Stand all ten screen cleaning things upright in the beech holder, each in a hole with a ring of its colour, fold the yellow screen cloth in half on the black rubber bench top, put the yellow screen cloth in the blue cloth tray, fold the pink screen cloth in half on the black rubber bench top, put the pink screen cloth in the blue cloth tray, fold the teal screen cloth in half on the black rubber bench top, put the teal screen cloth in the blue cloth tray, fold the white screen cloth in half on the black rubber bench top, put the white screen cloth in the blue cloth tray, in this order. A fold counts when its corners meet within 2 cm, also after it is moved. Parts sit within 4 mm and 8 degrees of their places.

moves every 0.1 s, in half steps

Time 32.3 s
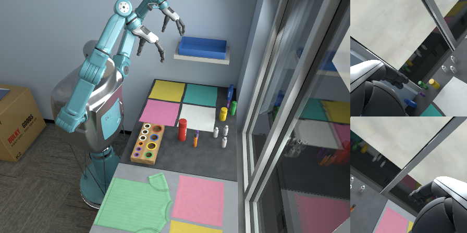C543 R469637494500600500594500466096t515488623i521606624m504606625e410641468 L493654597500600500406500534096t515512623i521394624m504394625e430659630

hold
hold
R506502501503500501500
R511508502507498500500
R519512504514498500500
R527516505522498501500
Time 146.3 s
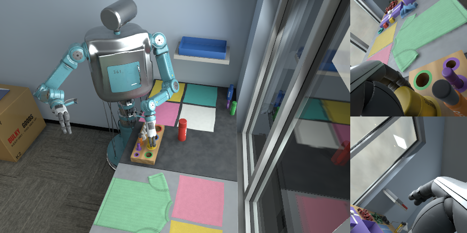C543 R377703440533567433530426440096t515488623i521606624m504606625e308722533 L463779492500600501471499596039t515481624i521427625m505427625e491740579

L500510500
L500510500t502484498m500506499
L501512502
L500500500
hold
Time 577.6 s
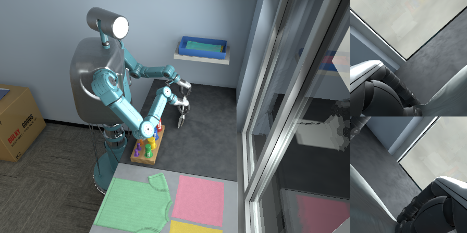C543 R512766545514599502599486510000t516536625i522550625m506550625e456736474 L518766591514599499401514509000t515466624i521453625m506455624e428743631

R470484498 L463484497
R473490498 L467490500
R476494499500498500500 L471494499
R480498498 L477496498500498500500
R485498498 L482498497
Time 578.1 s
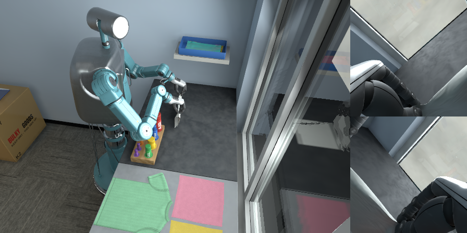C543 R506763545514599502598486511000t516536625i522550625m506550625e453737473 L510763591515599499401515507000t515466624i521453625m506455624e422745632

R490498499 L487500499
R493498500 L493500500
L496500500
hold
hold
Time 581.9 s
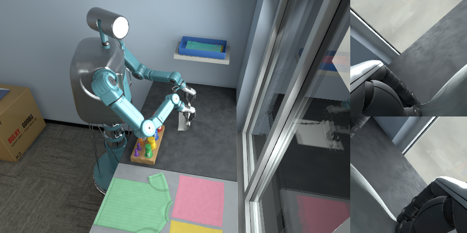C543 R524779543507600500599493511000t516536625i522550625m506550625e458735476 L528779588507600499400507506000t515466624i521453625m506455624e436740625

R535524495500500504500 L534524497502500503500
R533524496 L534524497500500504500
R533524496501500502500 L533524496
R533528496499500503500 L531526497499500503500
R533528496500500504500 L531526497500500504500
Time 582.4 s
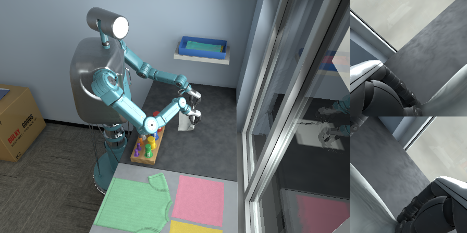C543 R532786542504600500599496511000t516536625i522550625m506550625e461733481 L536786588503600500400503506000t515466624i521453625m506455624e444735621

R531526497500500504500 L531526497
R528524496499500503500 L530526495499500503500
R525522498499500503500 L527524497499500503500
R524520497 L524518497501500502500
R518516498 L518516498
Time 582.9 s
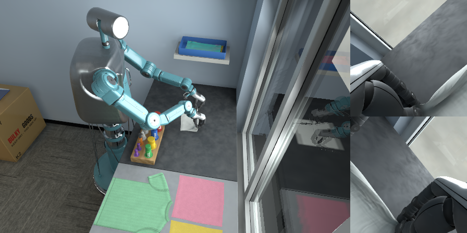C543 R540793541500600500599500511000t516536625i522550625m506550625e465731487 L543793587500600500400500506000t515466624i521453625m506455624e452729614

R513512499500500500500 L513512499500500500500
R509508499 L509508499
R504506500 L507504500
hold
hold
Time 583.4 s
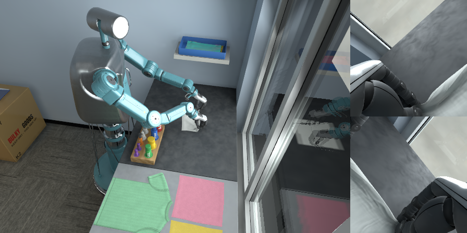C543 R542795541500600500599500511000t516536625i522550625m506550625e465730489 L546794587500600500400500506000t515466624i521453625m506455624e455727611

R500500500
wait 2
Rt502529488i498484493m499493496 Lt502477492i498515493m499505497
R501498502501500497500t501513494i499501499m499503498 L498500501t501490496i500500498m498494499
R501496502501500494500t500495498i500513500m499514500 L496498500500500496500t500504500i500486502m498482501
R498496501500500493500t500488499i501518501m500519501 L496496500499500491500t499510500i500483500m499478501
R498494501500500493500t500484500i501519500m500517501 L494494502499500491500t499513501i499479500m499482501
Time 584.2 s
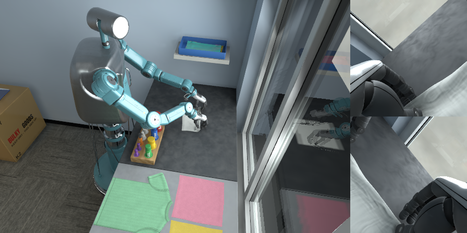C543 R542794541504600500599496511017t515531624i521561626m504564625e465731488 L545794587504600500400504506016t515470624i521440625m505437625e453729613

R498494504502500492500t500489501i500512499m500509500e496500490 L494494502499500491500t500509501i500486500m499489501
R499496503t500496500i500505499 L496496500i500493500m499496500
R500498500500500496500 L497498499500502496500t500500501
Rt500501500 Lt500499500
R500500500 L500500500
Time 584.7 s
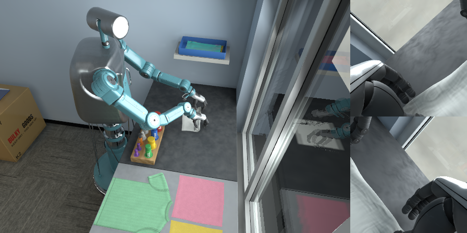C543 R542793542508600501599492511030t515524624i521570625m504570625e464731487 L544793587508600499401508507029t515475624i521430625m504431625e450731615

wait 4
R500502500
R500504500 L500502500
R500504500 L500504500
R500504500 L500504500
L500504500
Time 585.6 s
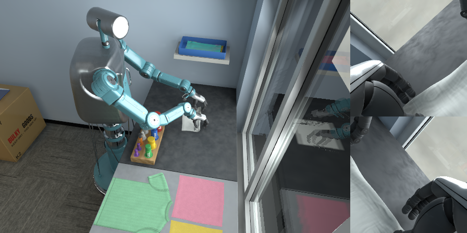C543 R542794542508600501599492511030t515524624i521570625m504570625e464731487 L544794587508600499401508507029t515475624i521430625m504431625e450731615

R500502500
R500504500 L500504500
hold
hold
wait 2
R500502500 L502502499
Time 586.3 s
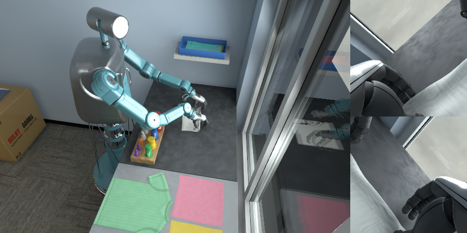C543 R542794542508600501599492511030t515524624i521570625m504570625e464731487 L544794587508600499401508507029t515475624i521430625m504431625e450731614

L504502500
R502504499 L506502498500502500500
L505504497
R502504499 L507504496500504500500
R503504498 L508504497500504500500
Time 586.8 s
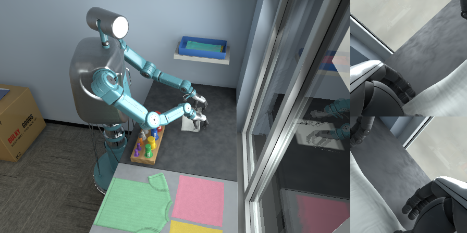C543 R542795542508600501599492511031t515524624i521570625m504570625e464731488 L546795587508600499401508508030t514476624i521430625m504431625e452729613

L510504496500504500500
R502502496 L511504495500506500500
R502502496 L511504495500506500500
R504502495 L511504495500506500500
L510502496t502498500
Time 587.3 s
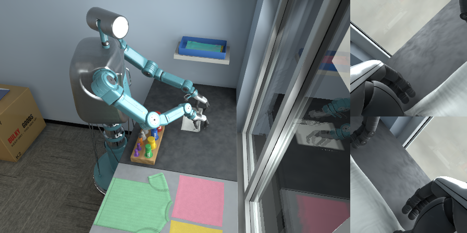C543 R542795541508600501599492511031t516524624i521570625m504570625e464731488 L548795586508600499401508513031t514477624i521430625m504431625e455726611

R504504495 L510502496500504500500t502497500
Rt499501500 L510502496500504500500
R502502496 L508502497502504499500
R502502496 L508502497501504497500
L505502497t501498500
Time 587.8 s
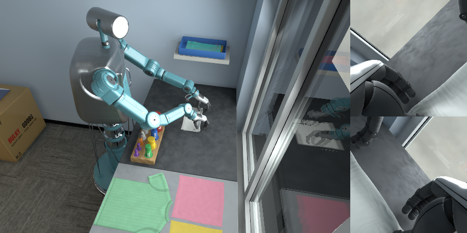C543 R543795541508600501599492511031t516524624i521570625m504570625e464731487 L550795585508600499402508517030t516476624i521430625m504431625e458723608

L503502498500502500500
R502504499t498501500
Lt500498500
hold
Lt500499500
hold
R501502497
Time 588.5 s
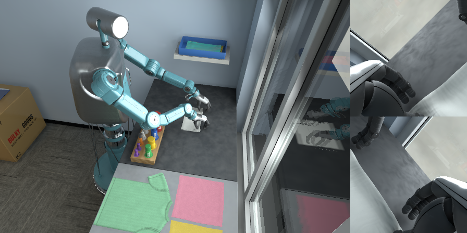C543 R543795541508600501599492511030t515524624i521570625m504570625e464731487 L551795585508600499402508518029t516475625i521430625m504431625e459722607

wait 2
Lt500500499
hold
R502502499 L500504500
R503502498 Lt499500500
R505502497t499500500 L502502499
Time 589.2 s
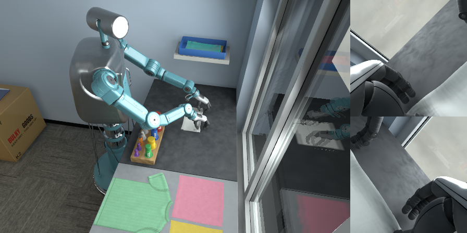C543 R543795540508600501599492511030t515525624i521570625m504570625e464731487 L551795585508600499402508518029t515475624i521431625m504431625e459722607

R506504498
R506502498 L501502497
R505502497
R505502497 L501504497
R505502497 Lt501500501
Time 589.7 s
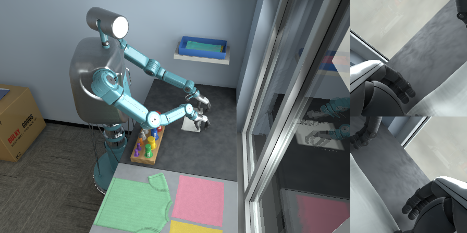C543 R544795540508600501599492511031t515524625i521570625m504570625e465730488 L551795584508600499402508518030t514476624i521431625m504431625e459721607

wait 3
Lt502499500
Lt503499500
hold
hold
Rt500505500i500496500m500496500 L500502500t502496499i500504500m500504500
R500498500t501507499i500497500m500498500 L500498500
R500490500t500503500i500499500 L500492500t501496500
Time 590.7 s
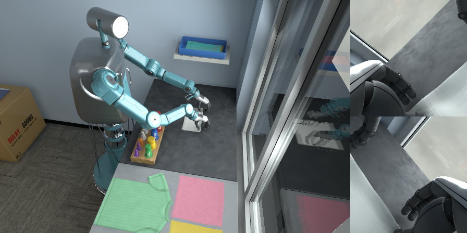C543 R544794539508600501599492511024t515528624i521567625m504567625e465730487 L551794584508600499402508518024t516473624i521434625m504434625e459721607

R501484502t500503499i500499500m500499500 L500484500t500495500i500501500m500500499e494510525
R498478501500502500500t501509498i500494499m500497499 L498478501497500499500t499500500i500501500m500501500
R497474502t500501500i500499500m499500500 L497476502497500502500t500498499i500502500m500502500
R493474504497504502500t500506499i500497499m500498500 L490476504496500505500t500501500i500501500m500500501
R489478505494506506500t499495501i500502501m500500501 L486478504496500505500
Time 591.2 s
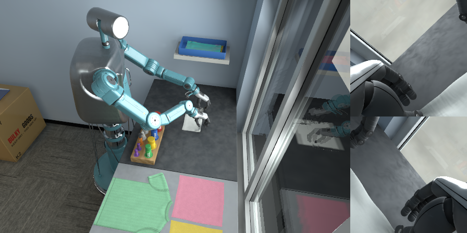C543 R544789540508600500599492510018t516532624i521564625m504566625e465730486 L550789584507600497402507518020t515470624i521436625m504436625e457724613

R487482506494506506500 L484484508494498506500i500499500
R488486507495504503500 L487486506494498506500
R493492504497504502500 L489492502
R495496503 L494494502499500503500
hold
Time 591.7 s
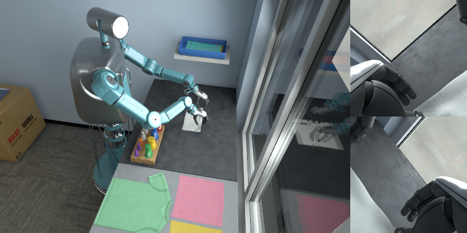C543 R541786541504600496600496506022t515529624i521566626m504566626e466730487 L547786585503600494401504516022t515471624i521435625m504434625e455726618

R499500498498500501500
hold
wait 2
R497500499 L497500499
R493500497 L493500497 B503502499
R489502493 L487502494 B506504498
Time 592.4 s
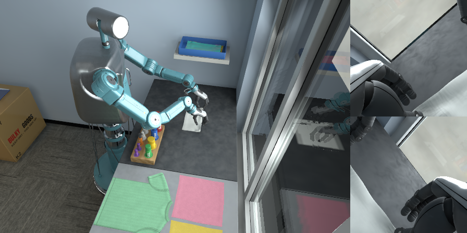C543 R541786540504600495600496506022t515529624i521566626m504566626e466730487 L546786585503600494401504516022t515471624i521435625m504434625e455727619

R486502492 L483502492 B509506498
R483500492500498500500 L480502491 B510507498
R482498490 L480500491500498500500 B510507498
R482500490 L483500492 B509506498
R487502494 L486500492 B507504498
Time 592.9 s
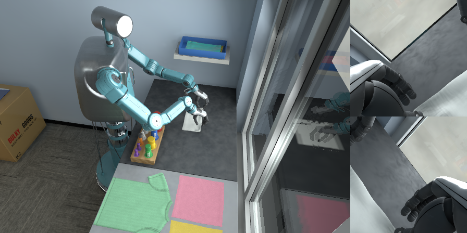C543 R541786541504600495600496506022t515529624i521566626m504566626e467732485 L547786586503600494401504516022t515471624i521435625m504434625e456730624

R494500494 L492500495 B503502499
R498500497
hold
hold
hold
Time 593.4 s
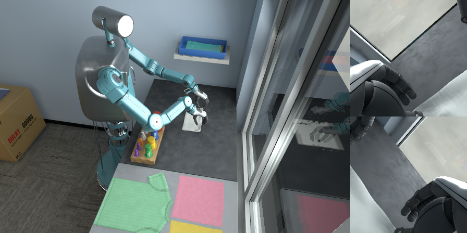C543 R541786540504600495600496506022t515529624i521566626m504566626e467732485 L546786585503600494401504516022t515471624i521435625m504434625e456731624

R500502500i500499500m500499500 L502502499t500499500i500502500m500502500
R502504499t501504499i500496499m500498499 L503504501t500497500i500501500
R503508501498502501500t500501501i500498500m500498500 L504508500498500501500t500499500
R506510501496502500500t501503499i500497499m500499499 L509510499t500497500i500501500
R506514501494502502500t501505499i500496499m500498499 L513514499497500502500t500501500
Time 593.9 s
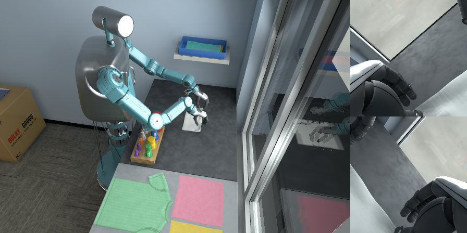C543 R541787540504600494600497505018t515530624i521563625m504564625e468732486 L548787585502600493401503517018t515470624i521436625m504436625e457730623

R506518501494504502500t500499500i500501500m499500500 L515518498497500502500
R506520501t500498501m500500501 L515520498497500502500
R506520501496502500500m500501501 L512520500
R503518501 L506518498
R503516501 L502516499
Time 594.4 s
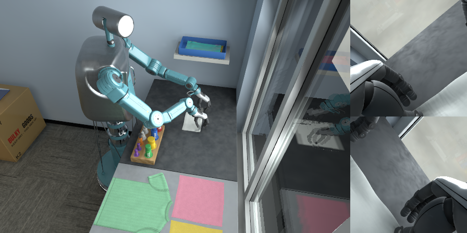C543 R543792541503599489600498503019t515530624i521564625m504564625e468732491 L551792585501600491401502516019t515471624i521437625m504436625e461727619

R500512500 L500512500
R500508500 L500506500
L500502500
hold
hold
L500502500
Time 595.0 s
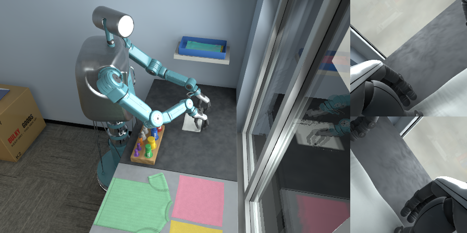C543 R543794541503599489600498503019t515530624i521564625m504564625e468732492 L551794585501600491401502516019t515471624i521437625m504436625e461727618

R500502500 L500504500
R500504500 L500504500
R500506500 L500504500
L500504500
R499504498 L499504498
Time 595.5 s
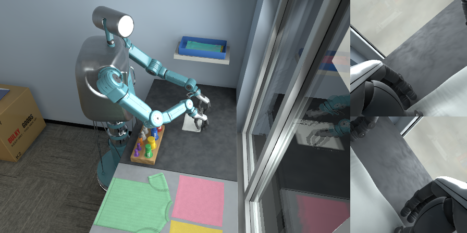C543 R543795541503599489600498503019t515530624i521564625m504564625e468732492 L551795585501600491401502516019t515471624i521437625m504436625e461727617

R499506498 L499506498
R502506499 L500508500
R502508499 L500508500
Rt500499500 Lt501499500
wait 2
Rt500505500i500495500m500495500 Lt501496500i500504500m500505500
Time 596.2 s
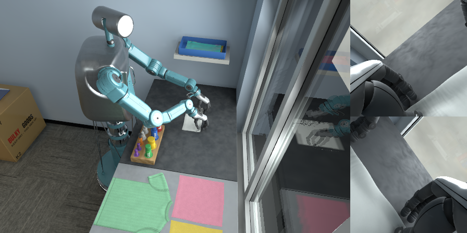C543 R543795541503599490600498503019t515530624i521564625m504564625e468732492 L551795585501600491401502517019t514471624i521437625m504436625e462726616

R501506497 L500506500
Ri500495500m500495500 Li500504500m500505500
R502506496t501501500i500495500m500494500 Lt501495500i500504500m500506500
R502504496i500495500m500495500 L501506502i500504500m500505500
Ri500495500m500494500 Lt501499500i500504500m500506500
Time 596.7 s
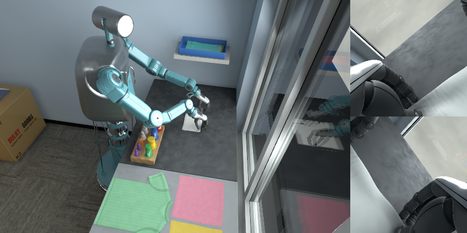C543 R543795541502599490600498503011t515531625i521557626m504556626e468732492 L551795584501600491401502517010t515469625i521442625m504444626e462726616

Ri500494500m500494500 L501506502i500505500m500506499
Ri500494500m500494500 Li500504500m500506499
Ri500494499m500494499 L500504500i500505500m500506500
R502506499t500504499i500498499m500499499 Li500505500
Rt501515496i499493497m500497498 Li500505499
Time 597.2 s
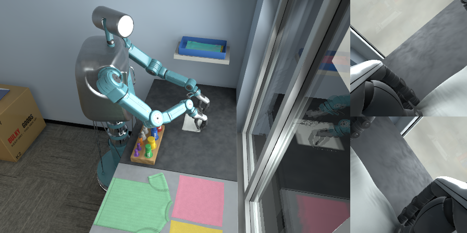C543 R543795541503599490600498503004t515530625i521549625m504548625e468732492 L551795584501600491401502516004t515469625i521448626m504452625e462727617

Rt502525492i499488495m501494497 L501506502t500497500i500502500
Rt503529488i498484492m501492495 Lt501486497i499506498m501504498
Rm501492496 Lt503476492i499511495m501507496
Lt504470488i498517492m501509495
Rt504527489
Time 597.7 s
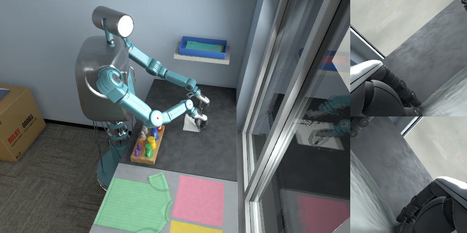C543 R543795541503599489600498503000t514536624i522547624m506548625e468732492 L551795585501600491401502516000t515466624i522453625m504454625e462726617

hold
Ri497484492m499491495 Li498516492
R501506497 Lt503471488
Li498517492
Rt505527489i497483492m502491496
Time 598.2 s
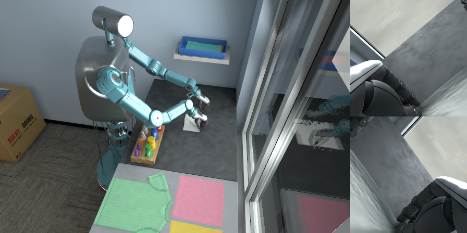C543 R543795541503599490600497503000t514536624i521548625m502547624e468732492 L551795584501600491401502516000t515465624i520452625m503455625e462726616

R502504496
R504506495
R504506495t505529488i497483491m503491495
hold
R504504495
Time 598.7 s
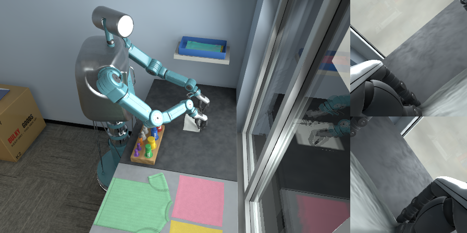C543 R543795541503599490600498503000t513536624i521547625m502547625e468732493 L551795585501600491401502516000t515465624i521453625m503455625e462726616

Ri497482491 L500506500
hold
R502506496
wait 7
R501502497 L500504500
R501500497 L498500501
